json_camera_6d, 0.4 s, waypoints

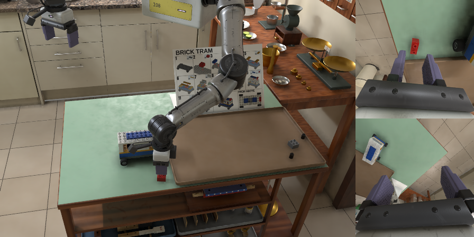R -393 -270 1181, -4 79 61, -88 -31 35, 94. L -55 171 1235, -3 79 61, 6 -61 79, 35. Base. Camera 958, 4 -79 -61
{"right": {"position": [-0.393, -0.270, 1.181], "rotation": [-0.473, 0.524, -0.708, -0.880, -0.315, 0.355], "gripper": 0.094}, "left": {"position": [-0.055, 0.171, 1.235], "rotation": [-0.997, -0.064, 0.032, 0.065, -0.609, 0.790], "gripper": 0.035}, "base": [0.000, 0.000, 0.000]}

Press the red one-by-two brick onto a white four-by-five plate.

{"right": {"position": [-0.393, -0.270, 1.181], "rotation": [-0.473, 0.524, -0.708, -0.880, -0.314, 0.355], "gripper": 0.094}, "left": {"position": [-0.056, 0.179, 1.241], "rotation": [-0.998, -0.063, 0.032, 0.063, -0.608, 0.791], "gripper": 0.031}, "base": [0.000, 0.000, 0.000]}
